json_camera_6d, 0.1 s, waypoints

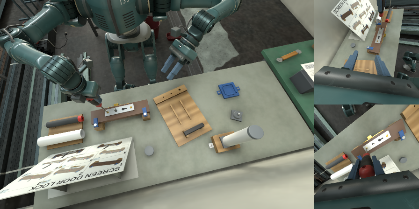R -255 -20 572, 4 35 94, 99 10 -8, 33. L 41 -126 561, -55 73 40, -34 -64 69, 50. Base. Camera 740, -3 -38 -92
{"right": {"position": [-0.255, -0.020, 0.572], "rotation": [0.116, -0.933, 0.340, 0.993, 0.096, -0.075], "gripper": 0.033}, "left": {"position": [0.041, -0.126, 0.561], "rotation": [-0.760, -0.245, -0.602, -0.341, -0.637, 0.691], "gripper": 0.050}, "base": [0.000, 0.000, 0.000]}

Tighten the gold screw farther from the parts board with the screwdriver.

{"right": {"position": [-0.255, -0.018, 0.576], "rotation": [0.198, -0.922, 0.333, 0.979, 0.172, -0.106], "gripper": 0.000}, "left": {"position": [0.041, -0.126, 0.561], "rotation": [-0.763, -0.239, -0.601, -0.341, -0.641, 0.688], "gripper": 0.050}, "base": [0.000, 0.000, 0.000]}
